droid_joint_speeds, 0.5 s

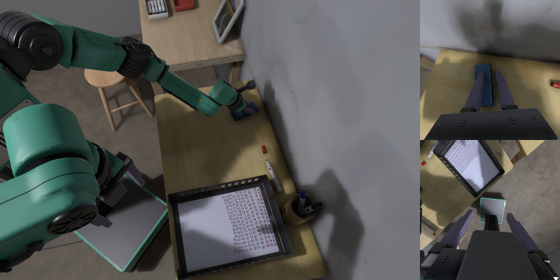R joints 120 8 -108 79 -58 84 -115, 381 62 405, 0 1 -100, 0 -100 -1, 80. L joints 3 49 -22 55 16 -36 -105, 395 630 46, 30 53 -79, 86 -52 -2, 26. Torso joints 859. Camera 584 57 854, -27 39 -88, 84 55 -1

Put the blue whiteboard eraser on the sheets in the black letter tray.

[0.00, 0.01, 0.00, 0.01, 0.00, 0.00, 0.00, 0.00, -0.03, 0.02, 0.01, 0.04, 0.02, -0.01, -0.01, 1.00, -0.001]
